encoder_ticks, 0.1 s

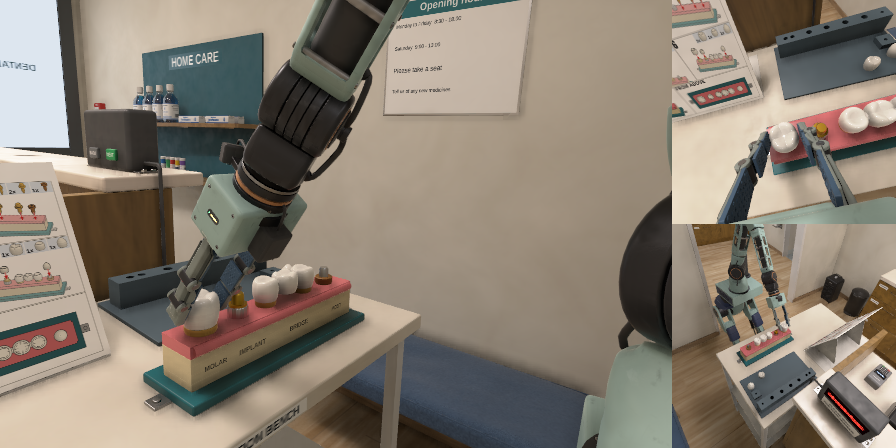R joints -47 11 -52 135 68 6 120, 513 -29 114, 58 -7 -81, -12 -99 0, 48. Torso joints 347. Camera 130 314 315, 49 -85 -20, -86 -50 4
1509,2171,1454,3584,2818,2114,3409,48,347

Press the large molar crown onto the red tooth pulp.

1509,2171,1454,3584,2818,2114,3409,56,347
